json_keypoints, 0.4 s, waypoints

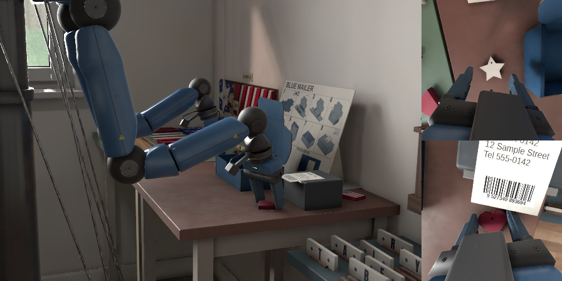R 511 -231 18, 28 11 -95, 38 -92 0, 59. L 540 232 57, 30 -9 -95, -29 -96 0, 76. Base. Camera -81 -1502 427, 32 93 -18, 95 -32 0
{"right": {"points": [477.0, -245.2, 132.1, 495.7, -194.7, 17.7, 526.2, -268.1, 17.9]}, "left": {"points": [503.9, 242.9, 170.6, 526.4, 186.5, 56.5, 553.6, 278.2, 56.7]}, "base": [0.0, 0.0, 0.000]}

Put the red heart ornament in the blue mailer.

{"right": {"points": [468.1, -227.0, 174.2, 488.9, -181.3, 59.8, 515.6, -245.5, 60.2]}, "left": {"points": [503.9, 242.9, 170.5, 526.4, 186.5, 56.5, 553.7, 278.1, 56.6]}}
